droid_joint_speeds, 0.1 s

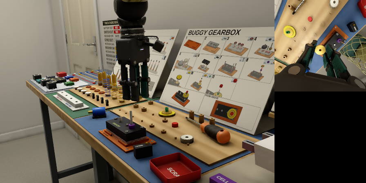R joints 115 23 47 97 -66 -58 -34, 767 -63 109, -1 0 -100, -100 -4 1, 30. Torso joints 708. Camera 213 -557 291, 73 64 -24, 65 -76 -6

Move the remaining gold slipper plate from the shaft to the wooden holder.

[-0.36, -0.26, 0.26, -0.67, -0.06, -0.24, -1.35, 0.78, -0.005]
